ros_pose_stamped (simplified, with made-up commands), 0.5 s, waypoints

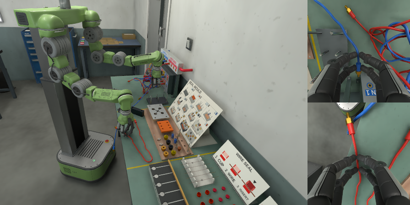R 526 -279 16, 0 0 -100, 61 80 0, 0, tips 18 -12 147, 18 3 147, -18 7 148, -18 -10 148. L 575 249 102, -4 4 -100, -50 87 5, 2, tips 19 7 147, 18 -11 148, -18 -11 146, -18 11 146. Base. Camera 848 -1052 756, -18 83 -52, 97 24 6
right_pose: {position: {x: 0.5257, y: -0.2791, z: 0.0162}, orientation: {x: 0.319, y: 0.948, z: -0.002, w: 0.001}}
right_gripper: {position: 0.0000}
right_thumb: {thumb_x: 0.0184, thumb_y: -0.0118, thumb_z: 0.1466}
right_index: {index_x: 0.0184, index_y: 0.0026, index_z: 0.1467}
right_middle: {middle_x: -0.0184, middle_y: 0.0067, middle_z: 0.1481}
right_ring: {ring_x: -0.0184, ring_y: -0.0095, ring_z: 0.1480}
left_pose: {position: {x: 0.5752, y: 0.2489, z: 0.1024}, orientation: {x: 0.258, y: -0.966, z: -0.022, w: 0.013}}
left_gripper: {position: 0.0016}
left_thumb: {thumb_x: 0.0186, thumb_y: 0.0066, thumb_z: 0.1468}
left_index: {index_x: 0.0184, index_y: -0.0109, index_z: 0.1477}
left_middle: {middle_x: -0.0184, middle_y: -0.0113, middle_z: 0.1458}
left_ring: {ring_x: -0.0184, ring_y: 0.0109, ring_z: 0.1462}
base: {forward: 0.0000, left: 0.0000, turn_left: 0.000}

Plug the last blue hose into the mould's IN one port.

right_pose: {position: {x: 0.5352, y: -0.2814, z: 0.0088}, orientation: {x: 0.320, y: 0.947, z: -0.003, w: -0.001}}
right_gripper: {position: 0.0001}
right_thumb: {thumb_x: 0.0184, thumb_y: 0.0073, thumb_z: 0.1376}
right_index: {index_x: 0.0184, index_y: -0.0237, index_z: 0.1305}
right_middle: {middle_x: -0.0184, middle_y: -0.0241, middle_z: 0.1294}
right_ring: {ring_x: -0.0184, ring_y: 0.0221, ring_z: 0.1304}
left_pose: {position: {x: 0.5758, y: 0.2488, z: 0.1022}, orientation: {x: 0.256, y: -0.966, z: -0.020, w: 0.013}}
left_gripper: {position: 0.0004}
left_thumb: {thumb_x: 0.0186, thumb_y: -0.0226, thumb_z: 0.1279}
left_index: {index_x: 0.0184, index_y: 0.0305, index_z: 0.1188}
left_middle: {middle_x: -0.0184, middle_y: 0.0265, middle_z: 0.1212}
left_ring: {ring_x: -0.0184, ring_y: -0.0268, ring_z: 0.1207}
base: {forward: 0.0000, left: -0.0001, turn_left: 0.000}
